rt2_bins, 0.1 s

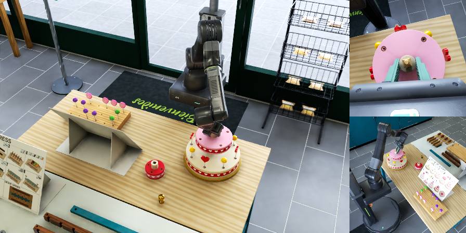R 470 268 193, -53 7 -85, 13 99 0, 33. Base. Camera 1646 633 1346, -68 -33 -65, -43 90 -1

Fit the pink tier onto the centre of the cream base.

0 128 128 120 128 127 128 201 128 128 128
